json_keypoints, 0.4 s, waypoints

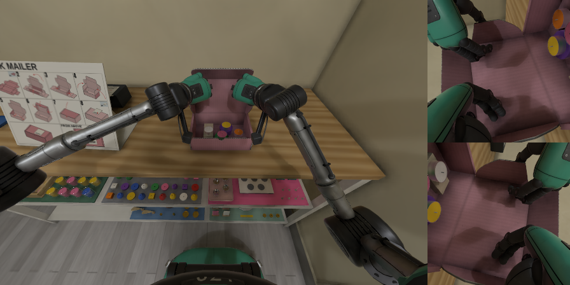R 596 -118 172, 80 -35 -50, 45 88 11, 39, tips 14 17 125, 23 72 125, 6 71 125, -10 40 66, -22 39 59. L 599 66 175, 82 30 -49, -40 91 -12, 38, tips 15 -19 124, 23 -71 125, 6 -72 125, -10 -40 65, -21 -39 59. Base. Head 0 41. Camera 140 0 440, 66 0 -75, 0 -100 0
{"right": {"points": [500.2, -76.9, 231.4, 582.4, -144.5, 168.5, 609.2, -92.2, 175.3], "thumb": [14.5, 17.3, 124.8], "index": [23.5, 71.7, 125.4], "middle": [6.3, 71.0, 125.1], "ring": [-10.0, 40.2, 65.8], "little": [-21.5, 39.4, 59.0]}, "left": {"points": [500.6, 29.9, 232.9, 587.6, 91.7, 171.0, 610.7, 39.4, 178.0], "thumb": [15.3, -19.0, 124.2], "index": [23.4, -71.2, 124.8], "middle": [6.2, -71.9, 124.7], "ring": [-9.6, -40.2, 65.1], "little": [-21.4, -38.9, 59.2]}, "base": [0.0, 0.0, 0.000], "head": [0.001, 0.719]}

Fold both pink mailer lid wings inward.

{"right": {"points": [486.3, -108.3, 233.7, 585.9, -136.0, 171.2, 592.0, -107.7, 175.0], "thumb": [16.7, 41.9, 119.3], "index": [22.8, 63.1, 123.6], "middle": [6.2, 61.9, 122.5], "ring": [-10.0, 40.1, 62.8], "little": [-20.6, 39.4, 56.1]}, "left": {"points": [487.8, 62.3, 236.4, 589.9, 81.8, 175.1, 593.6, 56.5, 178.6], "thumb": [16.9, -42.4, 118.7], "index": [22.6, -62.3, 123.1], "middle": [6.2, -63.7, 122.1], "ring": [-9.5, -40.2, 61.0], "little": [-20.0, -39.4, 55.0]}, "base": [-0.1, 0.1, 0.000], "head": [-0.002, 0.719]}
